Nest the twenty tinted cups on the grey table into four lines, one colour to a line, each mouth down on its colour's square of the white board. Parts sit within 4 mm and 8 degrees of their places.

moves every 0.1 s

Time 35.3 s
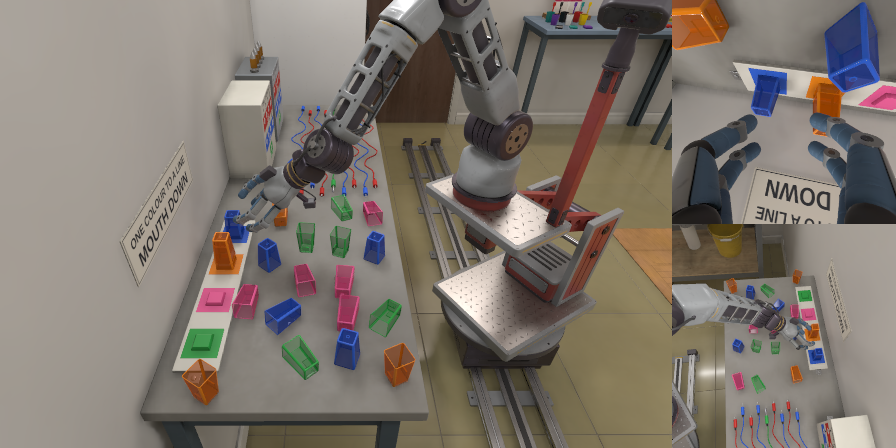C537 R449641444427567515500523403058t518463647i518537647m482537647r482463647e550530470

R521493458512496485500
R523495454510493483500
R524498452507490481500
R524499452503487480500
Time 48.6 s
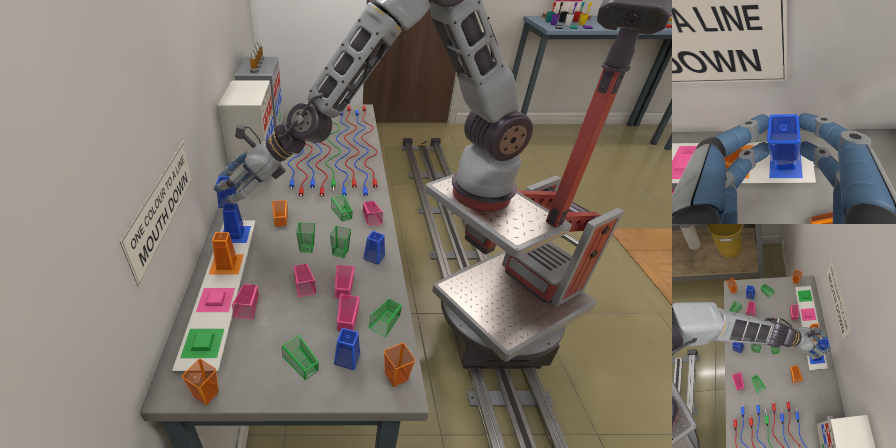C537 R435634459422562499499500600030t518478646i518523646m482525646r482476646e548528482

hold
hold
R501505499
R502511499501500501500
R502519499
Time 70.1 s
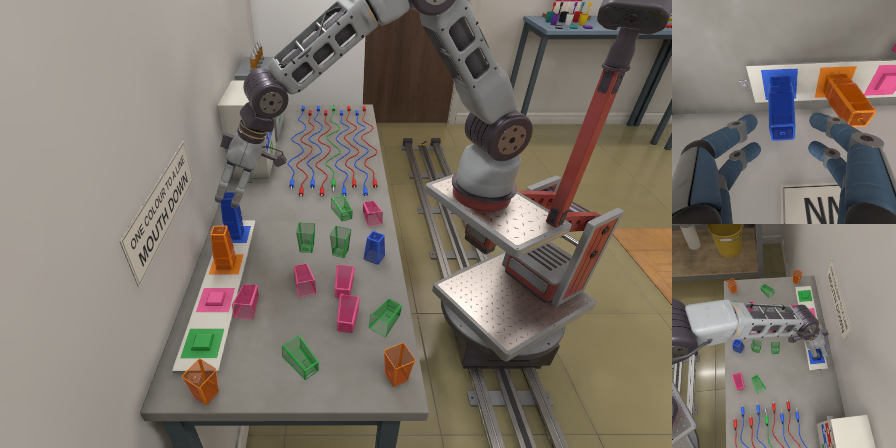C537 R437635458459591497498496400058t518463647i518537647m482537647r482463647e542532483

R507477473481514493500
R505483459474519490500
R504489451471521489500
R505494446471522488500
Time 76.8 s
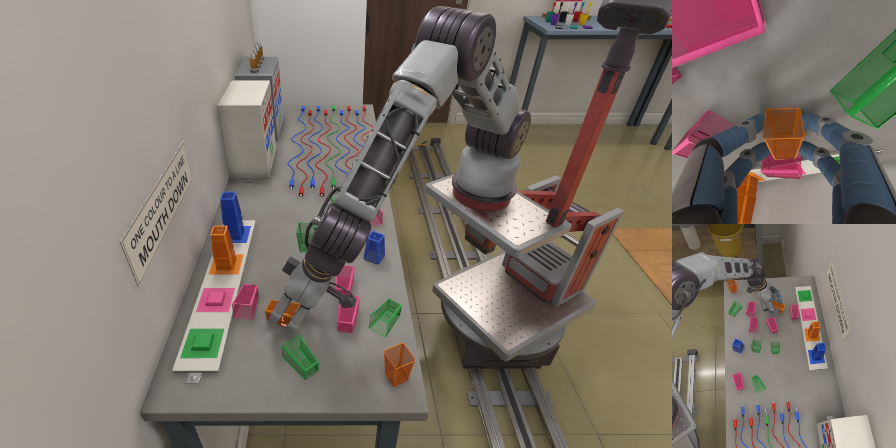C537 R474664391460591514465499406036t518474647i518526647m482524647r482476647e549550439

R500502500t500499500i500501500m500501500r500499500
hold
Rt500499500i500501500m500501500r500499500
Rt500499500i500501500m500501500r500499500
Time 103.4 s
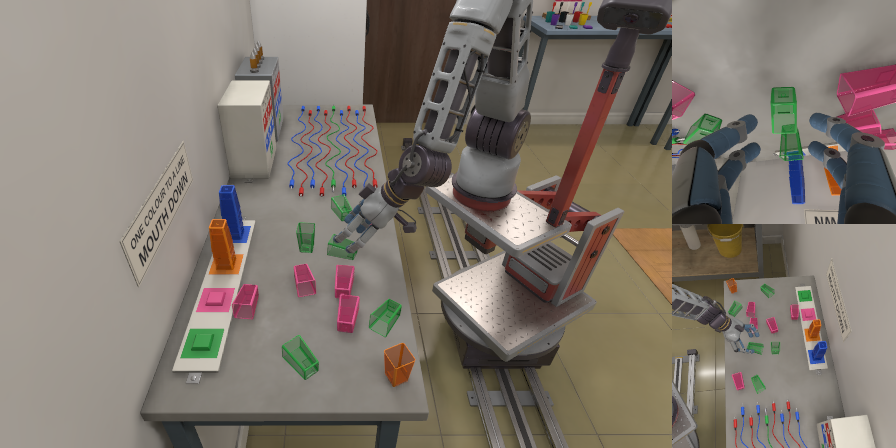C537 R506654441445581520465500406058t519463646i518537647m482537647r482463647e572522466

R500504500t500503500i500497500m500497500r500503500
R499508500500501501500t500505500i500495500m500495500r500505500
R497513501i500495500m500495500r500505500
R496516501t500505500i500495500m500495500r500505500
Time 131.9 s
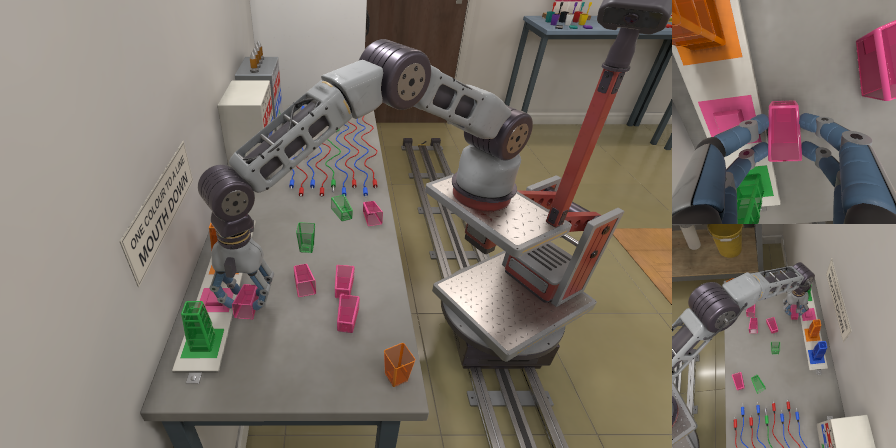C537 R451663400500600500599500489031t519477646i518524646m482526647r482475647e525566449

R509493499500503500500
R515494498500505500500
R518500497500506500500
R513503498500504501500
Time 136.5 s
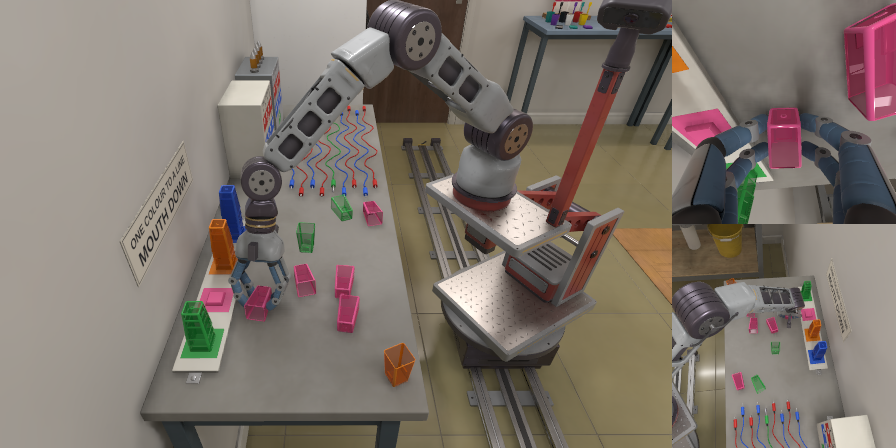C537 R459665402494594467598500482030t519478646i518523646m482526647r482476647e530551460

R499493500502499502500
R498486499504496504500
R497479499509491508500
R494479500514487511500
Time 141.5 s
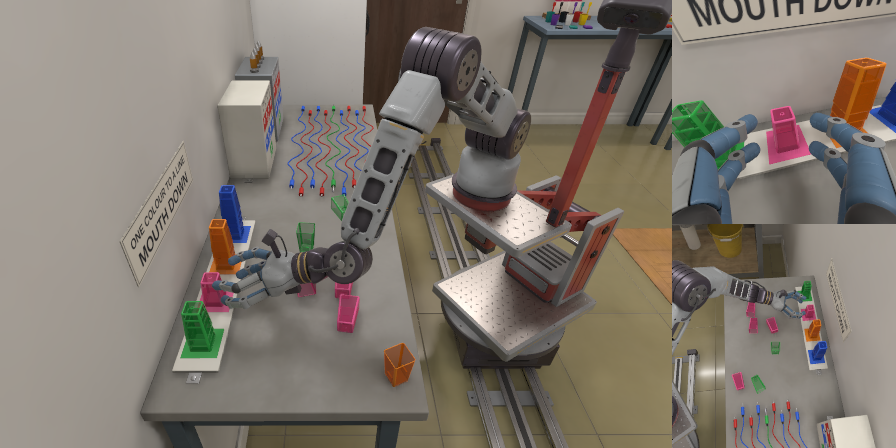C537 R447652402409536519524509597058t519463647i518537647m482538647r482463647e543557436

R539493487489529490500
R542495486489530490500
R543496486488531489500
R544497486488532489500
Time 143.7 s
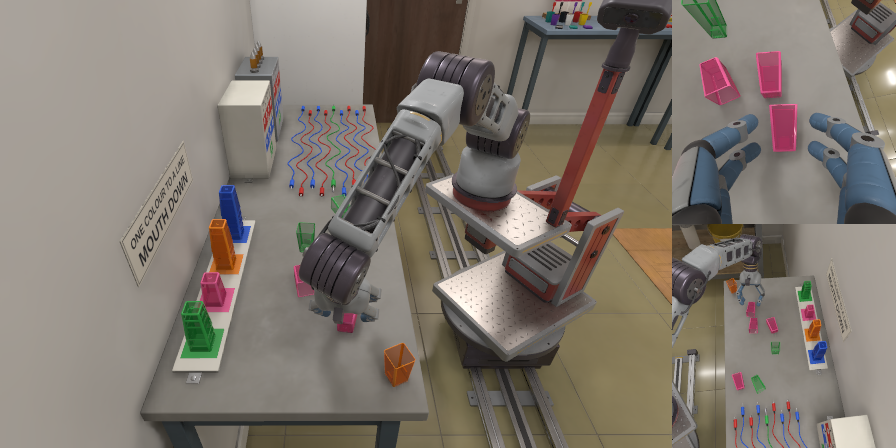C537 R502655388509586551598500483057t519464647i518537647m482536647r482464647e548565426

R500516504t500505500i500495500m500495500r500505500
R500516504t500505500i500495500m500495500r500505500
R500514503t500505500i500495500m500495500r500505500
R500511502t500505500i500495500m500494500r500505500
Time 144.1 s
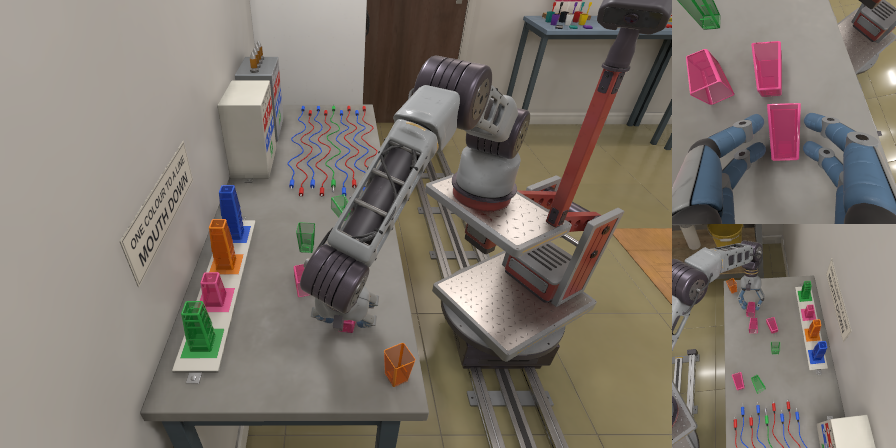C537 R502662389509586551598500483043t519471647i518530647m482530647r482470647e547566426

R500507502t500505500i500495500m500494500r500505500
R500503501t500505500i500495500m500494500r500505500
Rt500502500i500499500m500494500r500505500
Rt500499500m500498500r500505500
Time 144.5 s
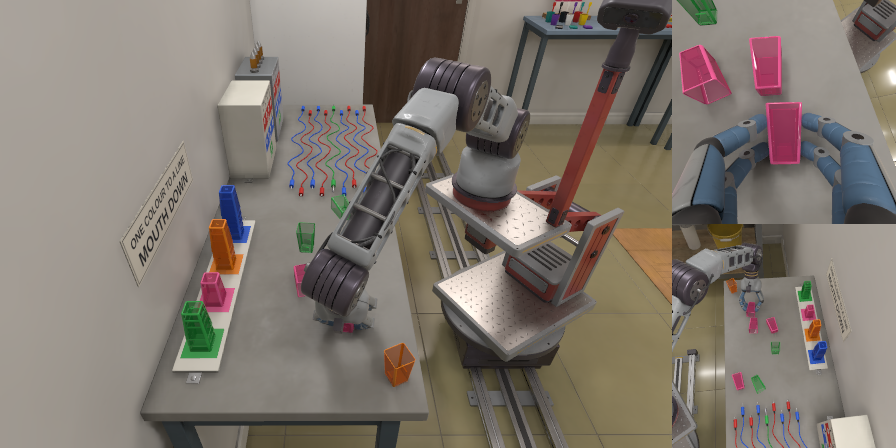C537 R503664390509586551598500483036t519475647i518527647m482524647r482476647e547567426

Rr500505500
Rt500504499i500496499m500495498r500503499
Rt500507498i500492498m500491497r500507498
hold
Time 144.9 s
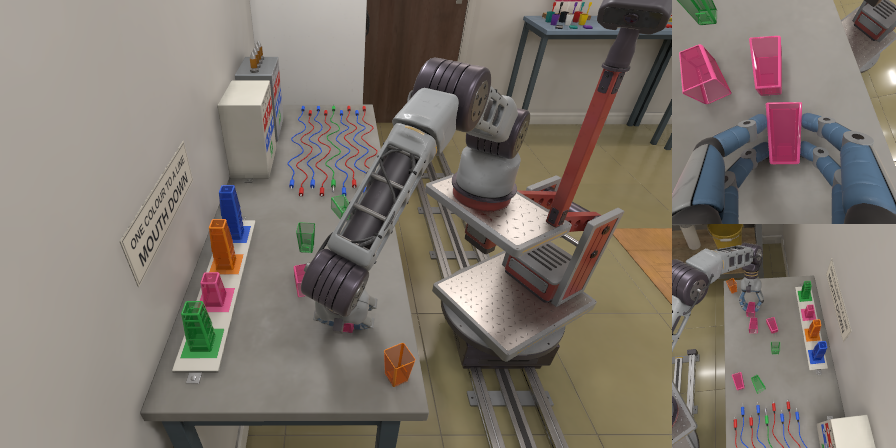C537 R503664390509586551598500483035t519476646i518526646m482523647r482477647e547567426

Rr500507498
R500499500
R499492500500501502500
R497483501499502504500
R491474502498505511500
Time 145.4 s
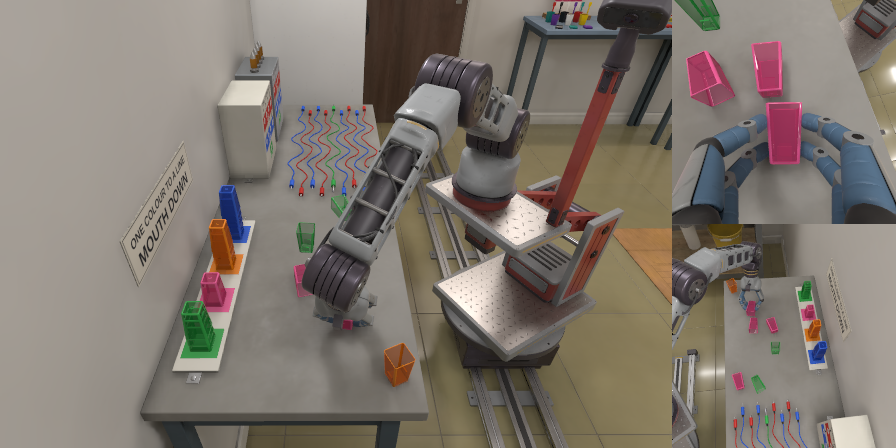C537 R502661390507586550598503481034t519476646i518526646m482523647r482477647e548564427

R483470504497509518500
R474468507495513526500
R464469509492516531500
R458473511489517533500
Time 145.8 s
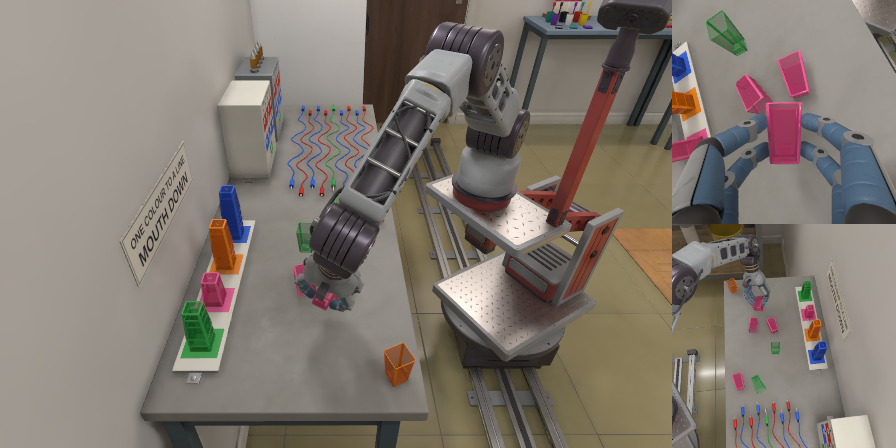C537 R491648393485588544587534463034t519476646i518526646m482523647r482477647e552553434

R456479511486517533500
R455483511483517533500
R455486511481516532500
R454489511479515530500
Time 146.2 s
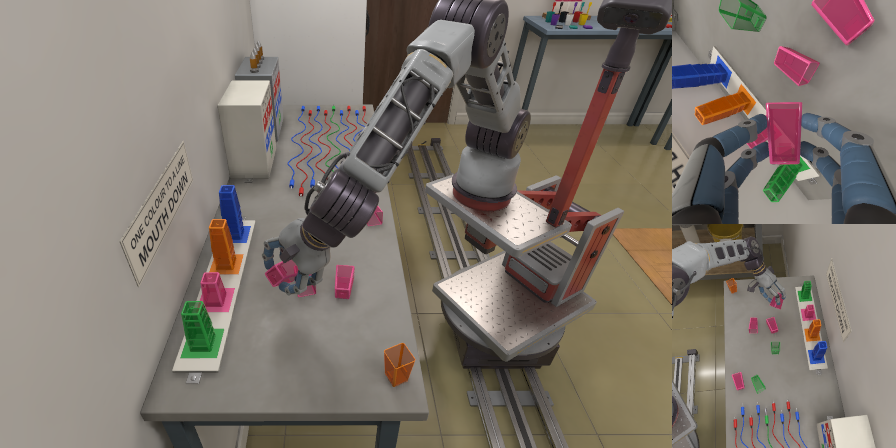C537 R473641396457584534557554438034t519476646i518526646m482523647r482477647e553544442

R455492511477514529500
R456495511475513527500
R458496511474511525500
R461499510474509523500
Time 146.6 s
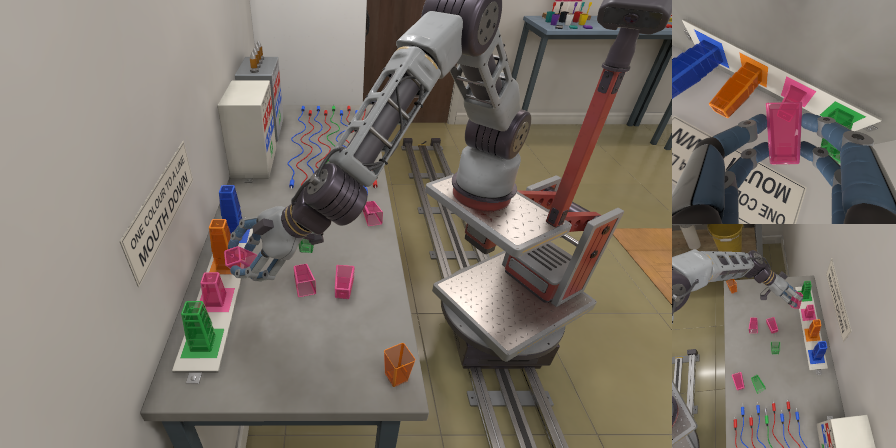C537 R451636401428567517517541410034t519476646i518526646m482523647r482477647e551541447

R465501509475507520500
R471504507477505517500
R477506506479504514500
R485509503484502510500
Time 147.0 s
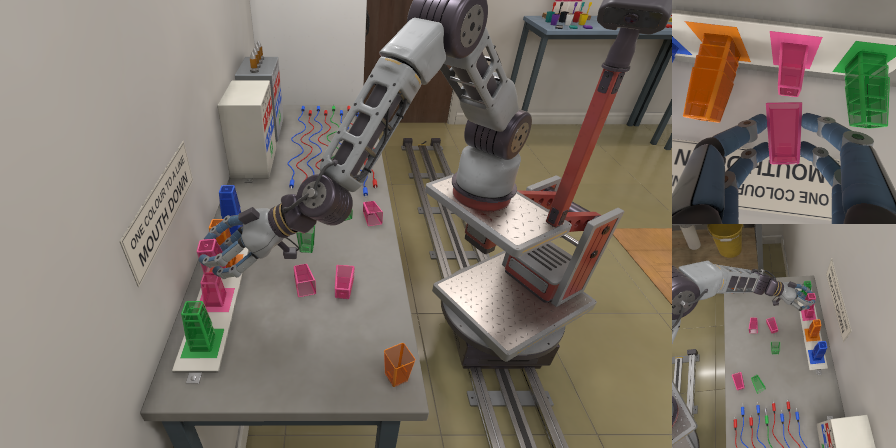C537 R439637404414551504502511401034t519476646i518526646m482523647r482477647e546543450

R491510503490501506500
R497508501495500503500
R499503500498500502500
hold
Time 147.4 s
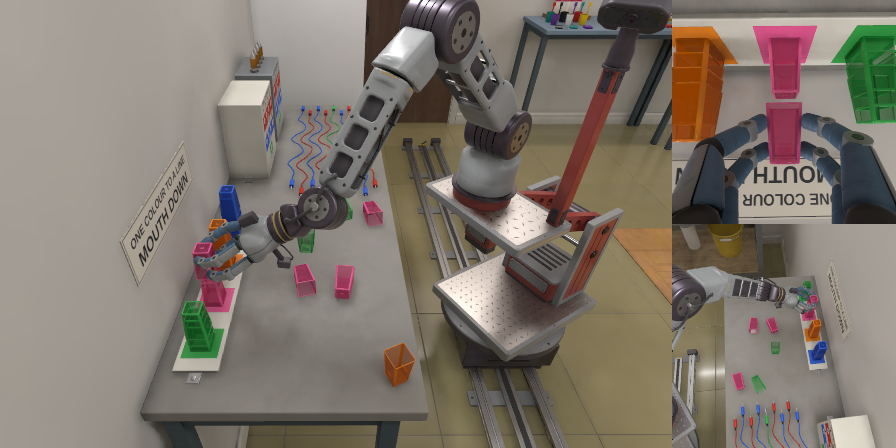C537 R436640404411545500501501400034t519476646i518526646m482523647r482477647e543545450

hold
R501505499
R502511498
R502519498
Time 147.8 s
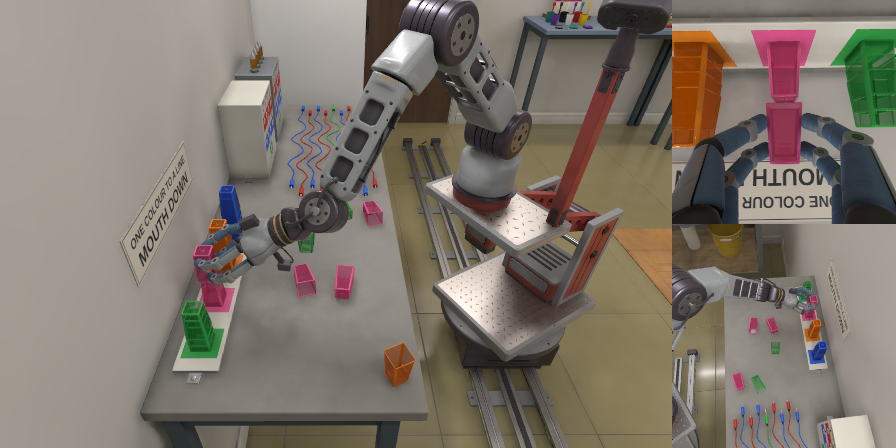C537 R437642404411545500501502400034t519476646i518526646m482523647r482477647e543547449

R501525499500501500500
R500526500
R500523500
R500516500
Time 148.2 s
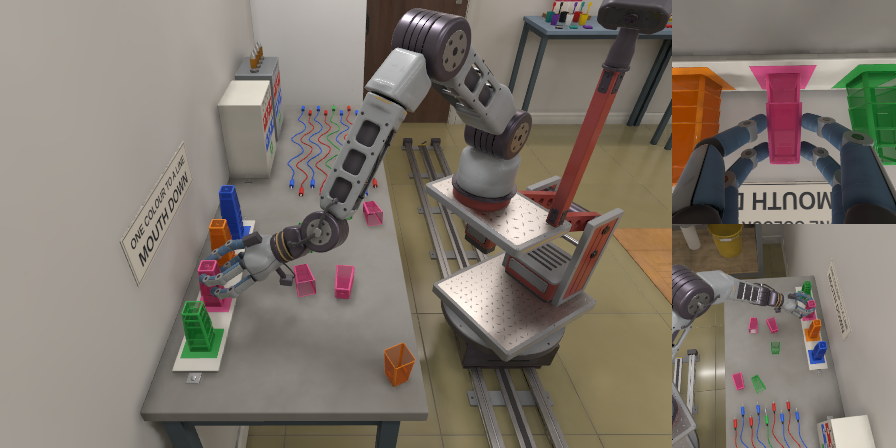C537 R437652404411545501500502400034t519476646i518526646m482523647r482477647e540552445

R500510500
R500504500
hold
hold
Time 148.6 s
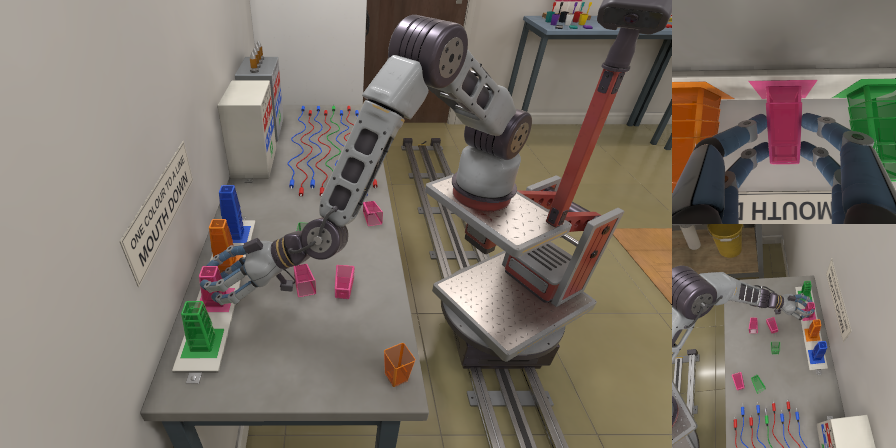C537 R437655404411545501500502400034t519476646i518526646m482523647r482477647e539554444

hold
Rt500503499i500496499m500496499r500504499
R500501500t500499500i500499500m500499500r500501500
Ri500501500m500501500r500499500
Rr500499500
Rt500499500i500501500m500501500r500499500
Ri500502500m500501500r500499500
Rt500495500i500505500m500505500r500495500
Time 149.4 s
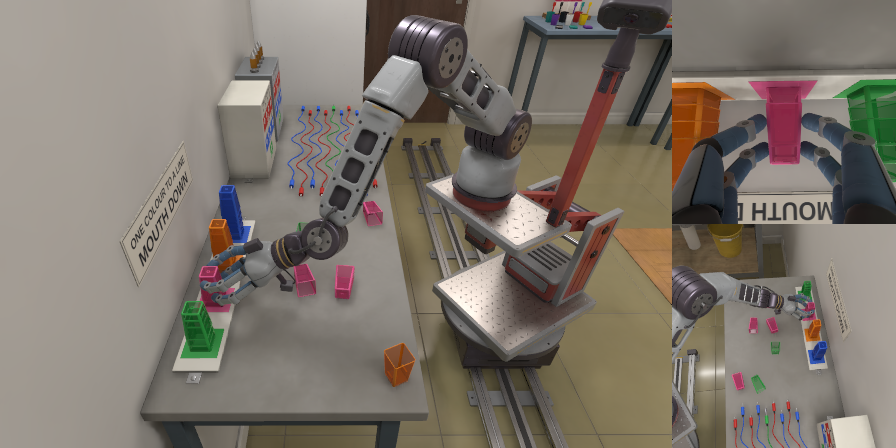C537 R437655404411545500500502400038t519474647i518528647m482525647r482476647e538554444

Rt500492500i500508500m500509500r500490500
Rt500490500i500510500m500511500r500488500
R501498500i500507500
R503494500i500503500
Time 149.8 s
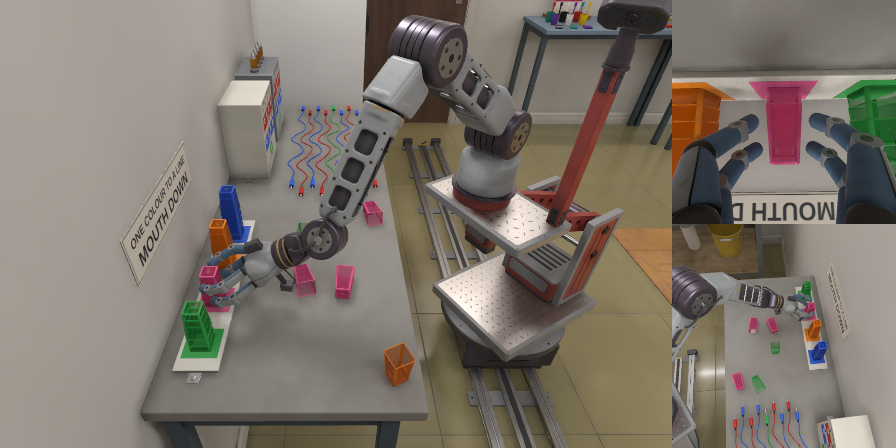C537 R437655404411545501500502400055t519465647i518536647m482534647r482466647e539554444

R508488501498502498500
R512485502495505494500
R516485504491509488500
R519490507487513483500
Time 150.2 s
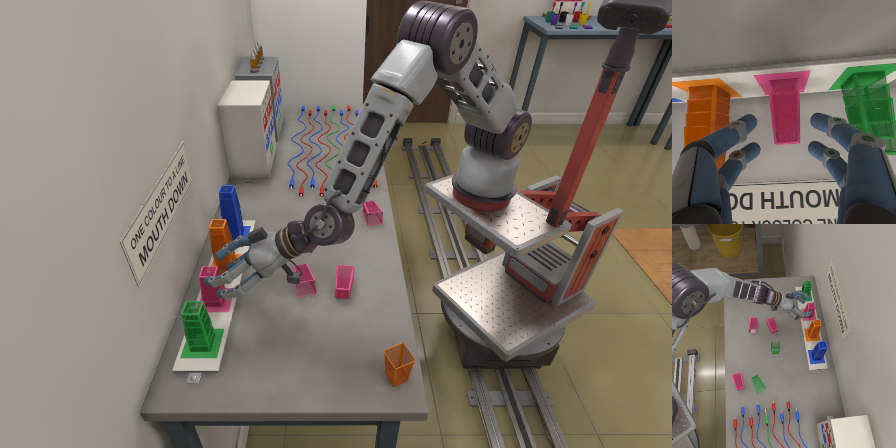C537 R441650404414550502495497400059t519463647i518538647m482537647r482463647e543548447

R521492509485516480500
R522495510484517478500
R522497510483517477500
R523498510483517477500
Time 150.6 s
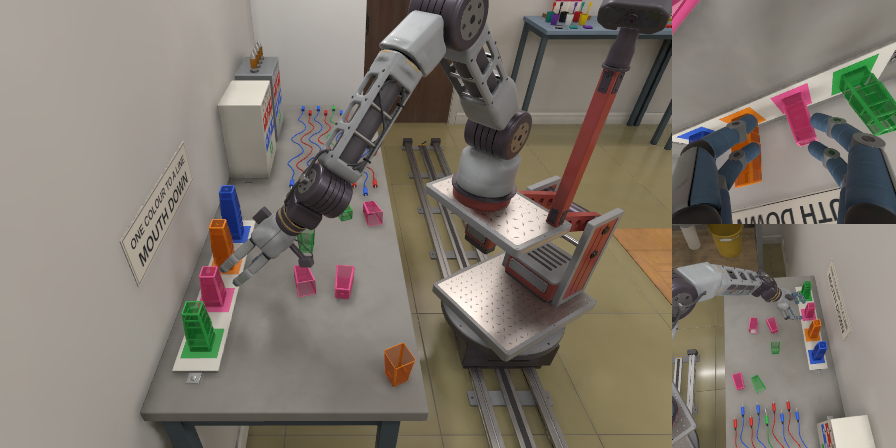C537 R451648409436577506466478409059t519463647i518538647m482537647r482463647e547540453

R523499511483518477500
R524500512482519476500
R524501513481519475500
R525501514480520474500
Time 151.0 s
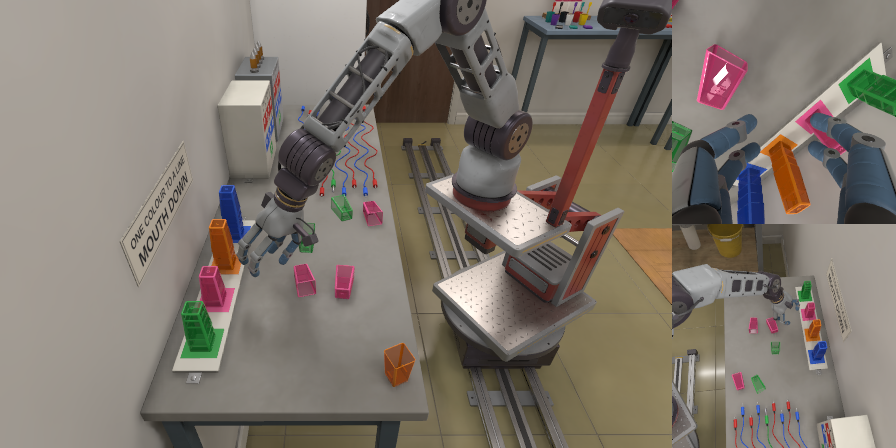C537 R462648414465594497435473429059t519463647i518538647m482537647r482463647e547536461

R526502514480521473500
R526505514479521473500
R524507513480520474500
R520508512482518476500
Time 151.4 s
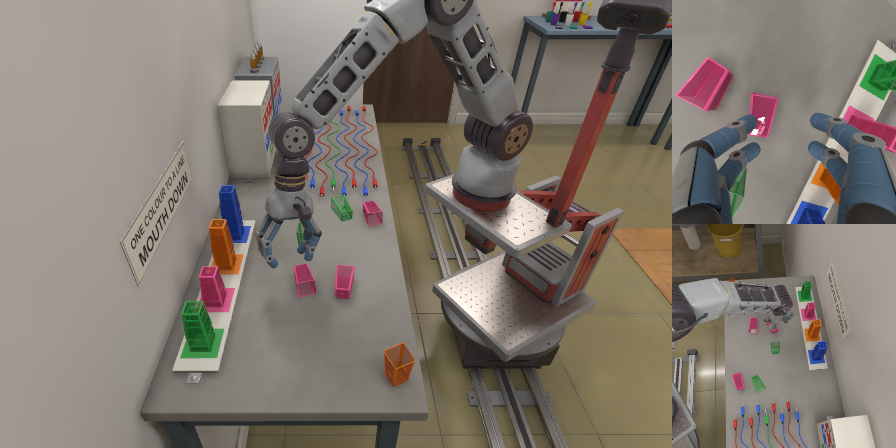C537 R474650418497596473410486459059t519463647i518538647m482537647r482463647e544534471

R515510508485514481500
R509513504490509487500
R505512501495505493500
R502507501498502497500
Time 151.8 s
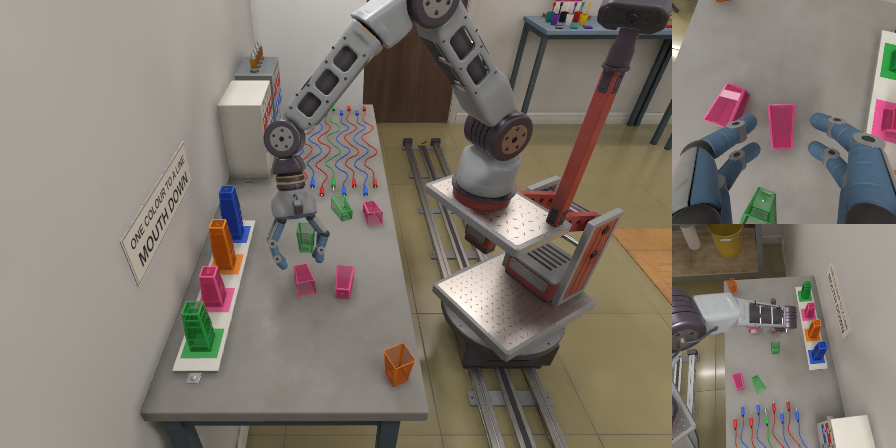C537 R479654420510591459403499474059t519463647i518538647m482537647r482463647e539536474

hold
hold
hold
R501504499500500499500t500503500i500497500m500497500r500503500
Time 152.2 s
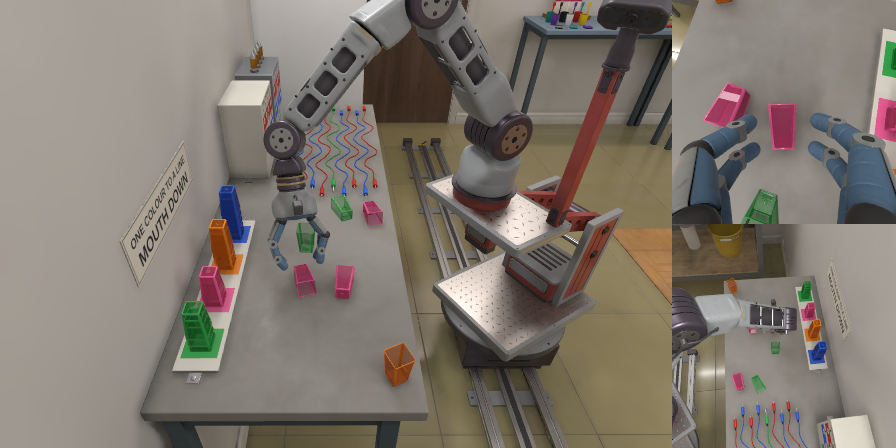C537 R479655420511590458403500475059t519463647i518537647m482537647r482463647e539536474

R501509499501500499500t500505500i500495500m500495500r500505500
R501515498t500505500i500495500m500495500r500505500
R501517497t500505500i500495500m500495500r500505500
R501517497t500505500i500495500m500495500r500505500
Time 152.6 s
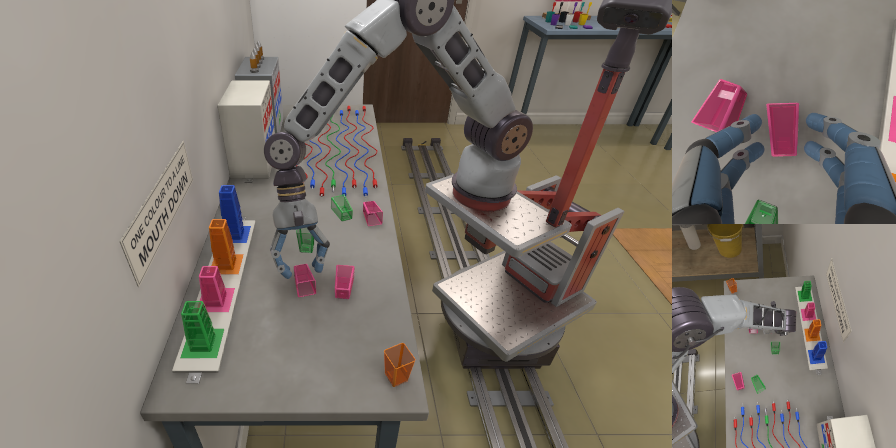C537 R480661419511590458403501475047t519469647i518532647m482531647r482468647e536539473

R501514498t500505500i500495500m500494500r500506500
R501510498t500505500i500495500m500494500r500506500
R501506498t500505500i500495500m500494500r500506500
R500503499t500505500i500495500m500494500r500506500
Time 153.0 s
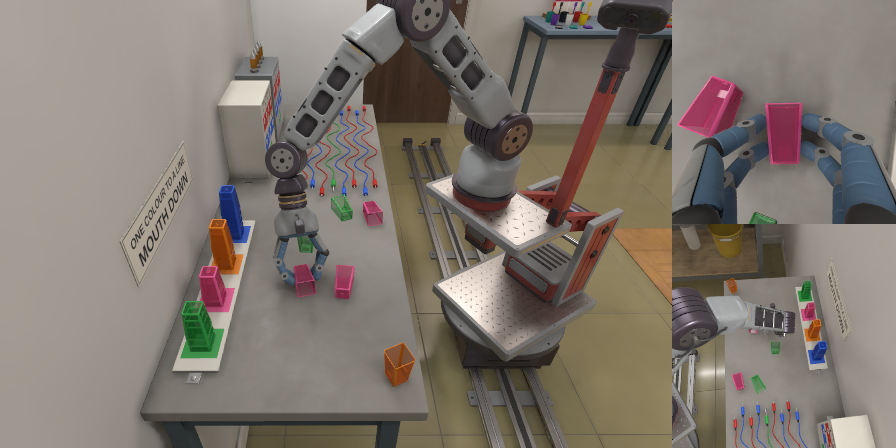C537 R480665418511590458403501475036t519475647i518527647m482525647r482475647e535541471

Rt500501500i500498500m500494500r500506500
R500501500i500500499m500499500r500506500
Rt500504499i500494499m500495498r500505498
Rt500507498i500492498m500492497r500507497
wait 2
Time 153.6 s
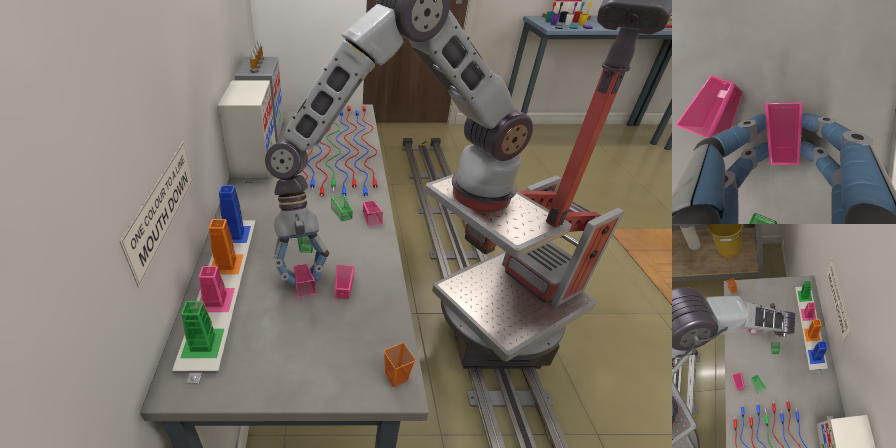C537 R480665418511590458403501475034t519476647i518526646m482523647r482477647e534541471

R500492500501499501500t500505499
R499483499502498503500
R495473497505495507500
R490468496509491511500
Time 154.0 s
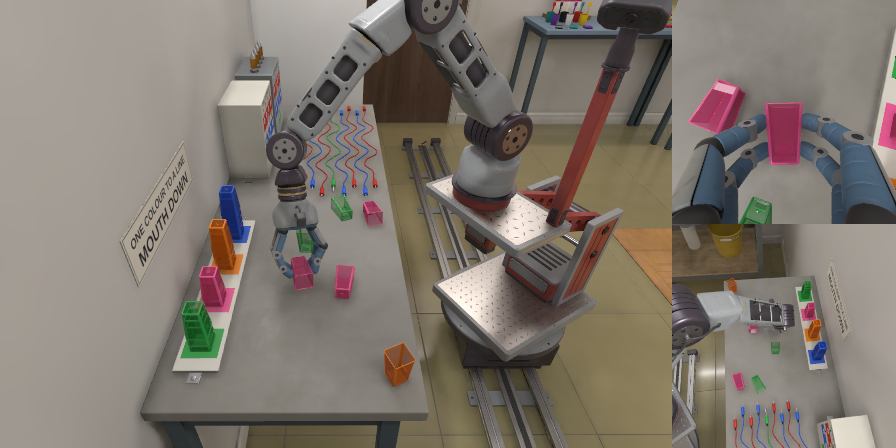C537 R478657418507593464405495470035t519475647i518526647m482523647r482477647e538538472

R484465493514487517500
R479466490518484522500
R475469489519482525500
R472474489520481526500
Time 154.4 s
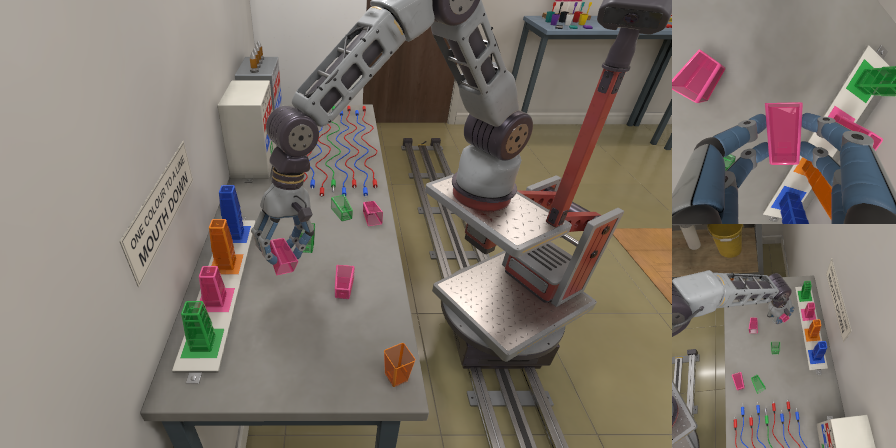C537 R468643415482598487420478445035t519475647i518526647m482523647r482477646e547533467

R471479489520481526500
R471483488520482526500
R472486489520482526500
R472489489520482526500
